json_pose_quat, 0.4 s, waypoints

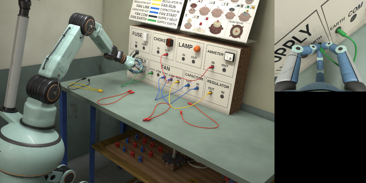R 697 83 92, 83 -29 -48, -56 -41 -72, 5, tips 0 -8 142, 10 5 145, -10 5 145. Base. Camera -693 -1259 630, 67 66 -34, 72 -69 7
{"arm": {"position": [0.697, 0.083, 0.092], "rotation": [0.155, -0.686, 0.519, -0.486], "gripper": 0.005, "thumb": [0.000, -0.008, 0.142], "index": [0.010, 0.005, 0.145], "middle": [-0.010, 0.005, 0.145]}, "base": [0.000, 0.000, 0.000]}

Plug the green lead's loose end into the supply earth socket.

{"arm": {"position": [0.697, 0.083, 0.091], "rotation": [0.154, -0.686, 0.520, -0.486], "gripper": 0.003, "thumb": [0.000, -0.010, 0.142], "index": [0.010, 0.005, 0.146], "middle": [-0.011, 0.005, 0.145]}}
